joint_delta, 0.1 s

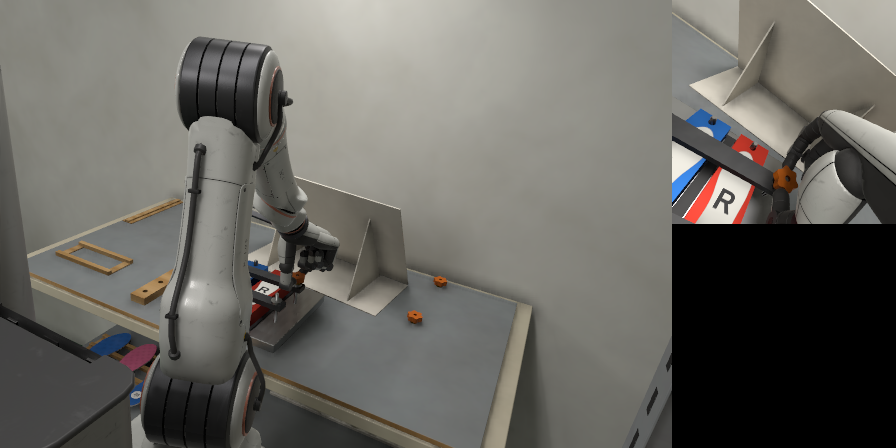R joints -20 7 125 -56 20 62, 589 165 88, 4 1 -100, 100 -2 4, 15, tips 23 41 154, 26 90 156, 9 64 89, -14 61 79, -31 60 72. Torso joints 501. Base. Camera -322 -315 683, 84 37 -39, 45 -89 11

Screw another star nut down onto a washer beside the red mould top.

R485505493459540554485t509523491i503480490m500500500r500500500l501500500 B500500500
